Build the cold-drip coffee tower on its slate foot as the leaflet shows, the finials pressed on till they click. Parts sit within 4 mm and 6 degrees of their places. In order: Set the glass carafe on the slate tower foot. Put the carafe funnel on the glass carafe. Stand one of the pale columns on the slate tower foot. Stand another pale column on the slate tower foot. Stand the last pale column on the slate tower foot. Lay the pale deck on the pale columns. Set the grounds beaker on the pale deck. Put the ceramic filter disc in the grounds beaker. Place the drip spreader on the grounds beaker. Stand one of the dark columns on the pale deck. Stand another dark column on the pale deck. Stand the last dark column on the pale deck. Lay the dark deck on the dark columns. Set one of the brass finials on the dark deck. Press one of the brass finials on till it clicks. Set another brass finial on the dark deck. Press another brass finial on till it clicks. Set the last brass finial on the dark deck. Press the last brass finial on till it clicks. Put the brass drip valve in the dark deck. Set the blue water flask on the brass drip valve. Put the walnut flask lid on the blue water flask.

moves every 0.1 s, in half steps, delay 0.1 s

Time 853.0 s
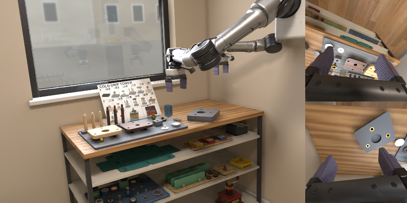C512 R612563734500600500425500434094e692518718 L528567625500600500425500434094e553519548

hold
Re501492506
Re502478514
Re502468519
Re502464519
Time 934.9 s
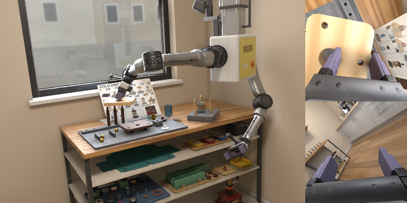C512 R605667637443495418429552546094e675613715 L444585691451587507515500599065e499527614

L553502551500530500500
L564502557500534500500
L571504559500538500500e494494511
L576502559500540500500
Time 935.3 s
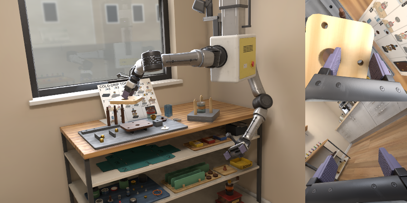C512 R605667637443495418429552546094e675613715 L456586702454586519538500593065e498527616

L577502558499538498500
L579502557499538498500
L583502556500538500500
L585502555500538500500
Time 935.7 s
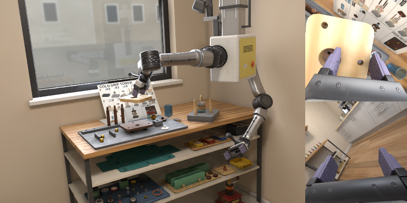C512 R605667637443495418429552546094e675613715 L473587715462587532563499578065e496526621

L587502554500540500500e485496535
L588502551500540500500e484492544
L590502548500538500500e484492548
L593502549500538500500
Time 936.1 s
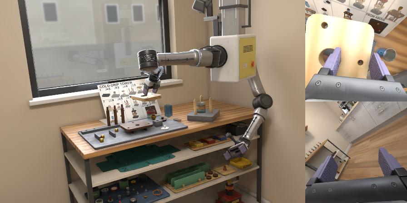C512 R605666637443495418429552546094e675613715 L492588726472587542583499556065e492526628

L593502549500538500500
L595502548500538500500
L596502546500538500500
L598502545500540500500
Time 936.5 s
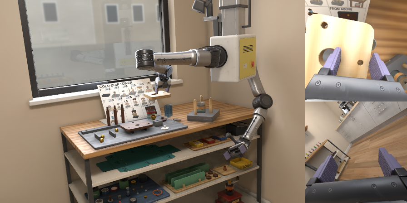C512 R605667637443495418429552546094e675613715 L516589738487587548596499527065e488526645

L598502545500540500500
L600502544500538500500
L601502543500538500500
L603500541500538500500
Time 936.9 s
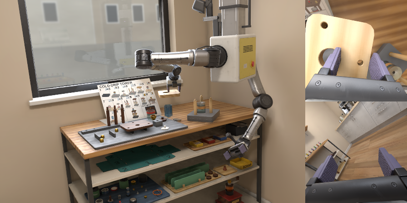C512 R605667637443495418429552546094e675613715 L535589747500587550600499501065e486526659

L603500541500538500500e509496603
L603502541500538500500e518496608
L600502540500538500500e523498603
L589500534502532499500e525498589
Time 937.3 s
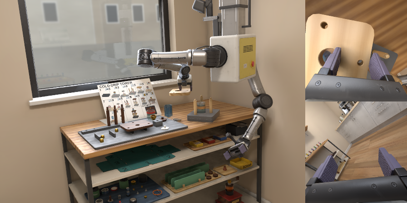C512 R605667637443495418429552546094e675613715 L557590756515587548596499472065e489526682

L573500527503526501500e525500574
L549500518501520502500
L530500509500512500500
L512498503
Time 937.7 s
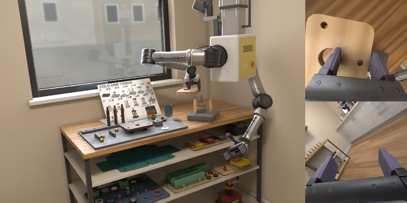C512 R605667637443495418429552546094e675613715 L571590761523586545589499455065e494526698

hold
hold
L500498500 B499500500
B492503500
B479509500
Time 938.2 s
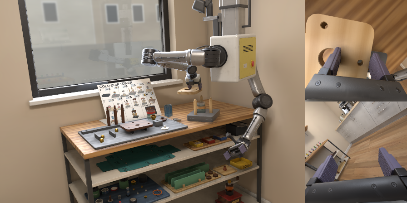C512 R605667637443495418429552546094e676613714 L573590761524586545589499455065e495526699

B465515500
B454520500
B449522500
L499498498501500502500 B450521500
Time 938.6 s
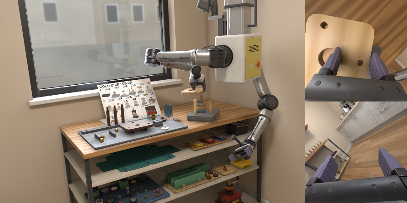C512 R612667624443495418428552546094e682613702 L579590749524586545589499454065e502526687

B456518500
B466514500
B480509500
hold
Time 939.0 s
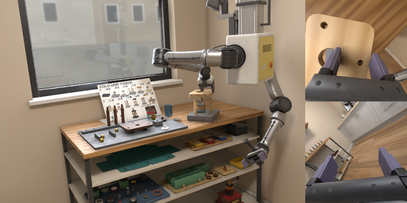C512 R623666605443495418429553546094e692613684 L590591729523586545589499455065e512526669

hold
hold
hold
hold
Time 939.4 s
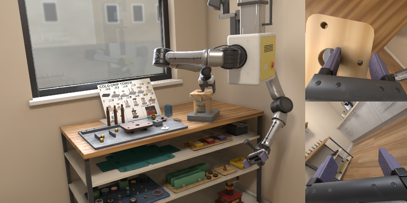C512 R622667605443495418429552547094e693613683 L590590729523586545589500454065e513526667

hold
hold
hold
hold
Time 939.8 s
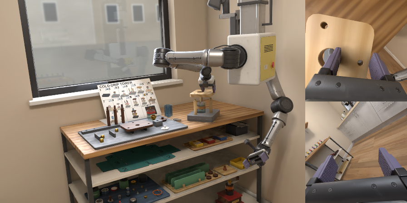C512 R623667604443495418429552546094e693613682 L590590729523586545589500454065e513526667

L502508499501500502500
L503516501501502502500
L503522503501502502500
L503524501
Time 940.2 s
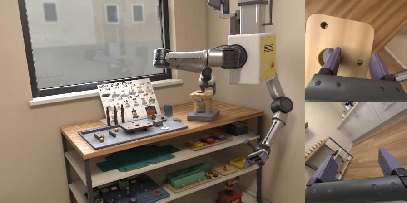C512 R623667604443495418429552546094e693613682 L591592728523586545589500454065e513528668

L502524499501500502500
L500518500
L498508501
hold
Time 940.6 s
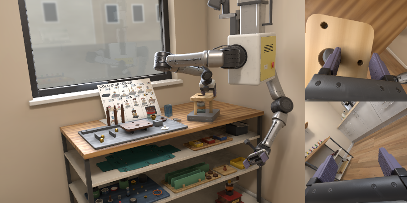C512 R623667604443495418429552546094e693613682 L591597729523586545589501454065e513532669

hold
hold
L502502499498500501511
hold
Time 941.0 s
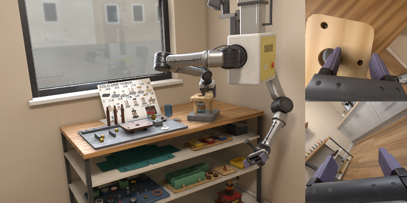C512 R623667604443495418429552546094e693613682 L591597729523586545589501454065e513532669

L500502500500500500500
hold
hold
hold
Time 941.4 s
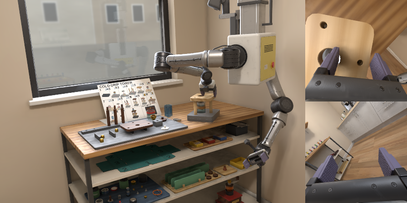C512 R623667604443495418429552546094e693613682 L591598729523587545589501454075e513532669

hold
hold
L500490500
L500478500
L494466501500498500500
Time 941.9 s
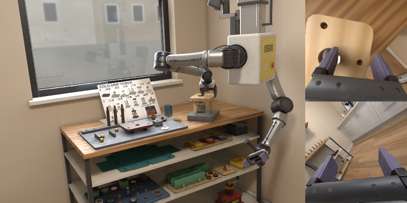C512 R623667604443495418429552546094e693613682 L591596729523587545589501454076e513532669

L485458500498494501500
L466466502494486502500
L447478503493478503500
L430492504491472504500
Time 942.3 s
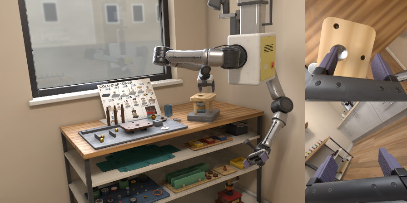C512 R623667604443495418429552546094e693613682 L586589729518588544592501460076e512524667

L419500504488466503500
L415506504488464503500
L416512503488466503500
L416514503487466501500
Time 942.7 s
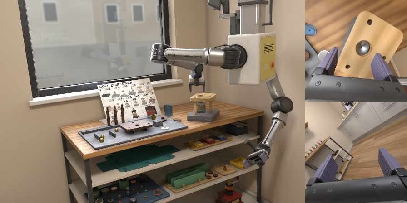C512 R623667604443495418429552546094e693613682 L568589730506592540599500484076e510520659

L416514503487464501500
L418514503487464501500
L418514503488466498500
L418514503488466497500
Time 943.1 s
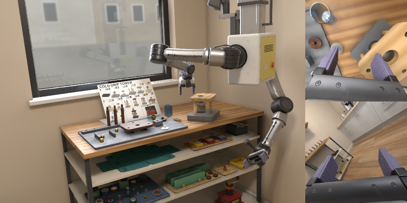C512 R623667604443495418429552546094e693613682 L550592730496595531599500510076e508520654

L418516501488466497500
L418516503488466498500
L420516502488464497500
L420514502489464496500
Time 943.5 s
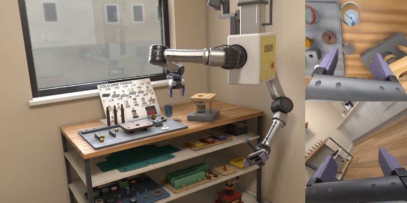C512 R623667604443495418429552546094e693613682 L532596731492598521593500536076e507521651

L421514504491466495500
L421516504491466493500
L421518504491466493500
L420522502491466493500
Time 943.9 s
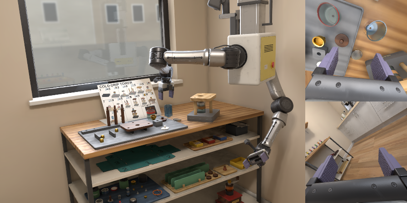C512 R623667604443495418429552546094e693613682 L515599732493599511581499559076e507524650

L423526503491466493500e504520520
L423532503492466492500e507524525
L425538504492466492500
L440548502495472493500
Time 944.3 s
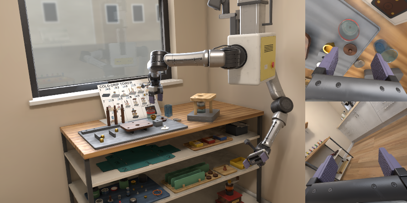C512 R623667604443495418429552546094e693613682 L496607732498600502560499580076e508532656

L458550503496480495500
L477542501
L490526502500496500500
L498512501
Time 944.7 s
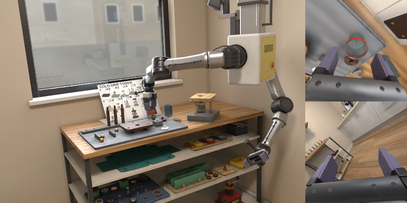C512 R623667604443495418429552546094e693613682 L490615733501600500553500585076e510538659

L500504500
hold
hold
L500510500
L500520500
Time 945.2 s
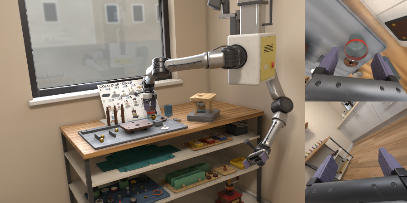C512 R623667604443495418429552546094e693613682 L490616733501600500552499585076e510539659

L500536500
L501546502500502500500e509520516
L500542500e508518514
L498526501501500502500e504518509
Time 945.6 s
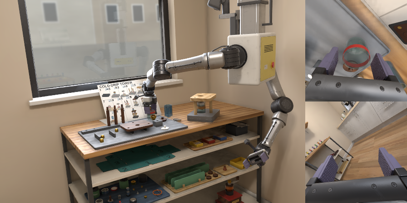C512 R623666604443495418429552546094e693613682 L490624733501600500553500585076e512544662

L500514500
hold
hold
L500498500500500500460
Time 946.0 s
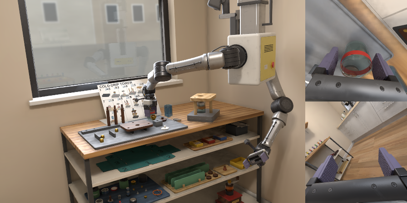C512 R623667604443495418429552546094e693613682 L490627733500600500552500585076e512545662

L500500500500500500460
L500500500500500500460
hold
L500500500500500500460
L498500501500500500460
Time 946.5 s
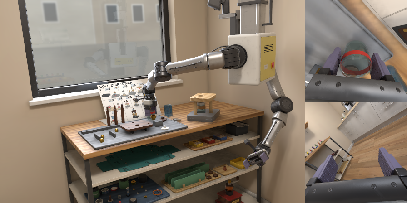C512 R623667604443495418429552546094e693613682 L490627733500600500552500585061e512545662

L500500500500500500490
L500500500498500501490
L500500500500500500490
L500500500500500500500
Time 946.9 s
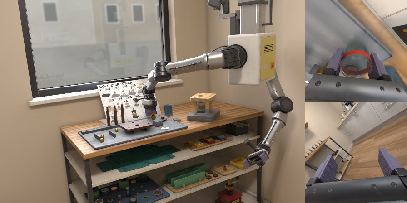C512 R623667604443495418429552546094e693613682 L490627733500600500552500585056e512545662

hold
hold
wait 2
L499490498
L500478500
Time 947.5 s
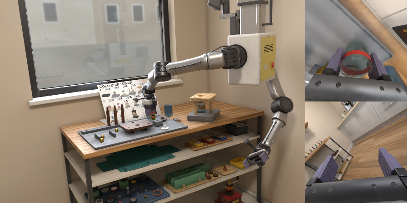C512 R623667604443495418429552546094e693613682 L490627733500600500552500585056e512545662

L504460500
L513444501
L537434499500498500500e488448481
L558430499500494500500
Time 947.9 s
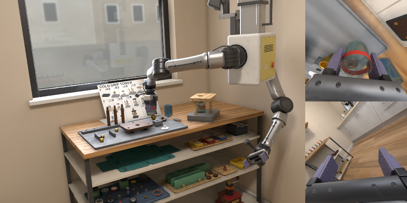C512 R623667604443495418429552546094e693613682 L492617733499600500552500585056e510540660

L576434500499492498500
L587442499499492498500
L593450499499494498500e499460498
L593454499499494498500e502460499
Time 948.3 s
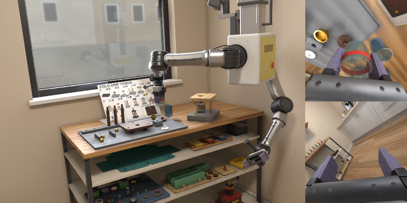C512 R623667604443495418429552546094e693613682 L512602732500600500547500588056e508527656

L595456498499492498500e504462505
L598458499500492500500
L598458501500492500500
L596462500499492498500
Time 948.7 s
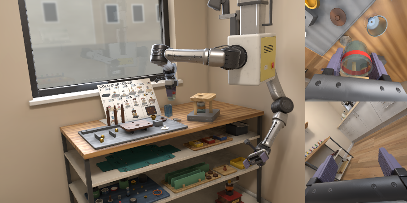C512 R623666604443495418429552546094e693613683 L530594732500600500543500590056e509521657

L596460500499492498500
L598460499499492498500e516470532
L598462501500492500500e521466539
L598466501500492500500e526468545
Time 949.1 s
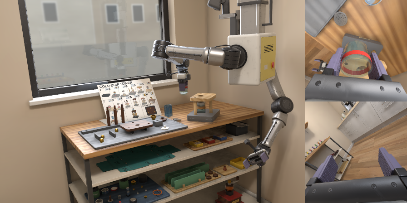C512 R623666604443495418429552546094e693613682 L551585732500600500537500593056e512515663

L598476499499492498500e526478545
L593484499499492498500e527484547
L575502498e525496544
L555518500502496499500e520506535
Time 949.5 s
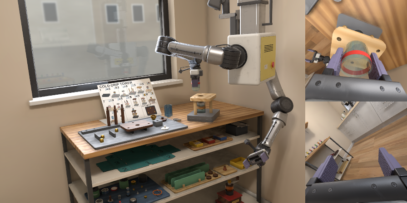C512 R623666604443495418429552546094e693613682 L571581732500600500531500595056e518510673

L530524500
L511520500
L502512499
L500504500
